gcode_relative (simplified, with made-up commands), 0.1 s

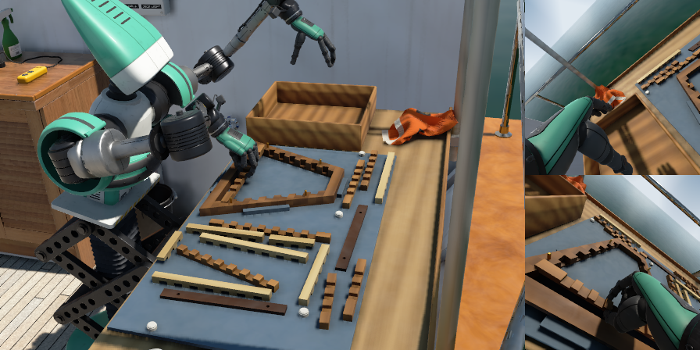R 352 142 890, 1 8 -100, 100 2 1, 1, tips 15 32 124, 21 62 125, 6 34 76, -12 63 122, -19 33 63. L 462 473 1101, 0 0 -100, -100 0 0, 96, tips 15 12 123, 21 -106 124, 4 -106 125, -12 -107 122, -28 -104 102. Base. Camera 918 -1235 1677, -31 82 -48, 95 32 -6

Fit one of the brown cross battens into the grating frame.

T1 G91 G1 X0.3 Y0.2 Z0.4 A0.0 B0.0 C0.0 S12.1
T1 M100 (thumb) 0.5 -2.2 0.0
T1 M100 (index) 0.0 2.0 -0.5
T1 M100 (ring) 0.0 3.3 -0.5
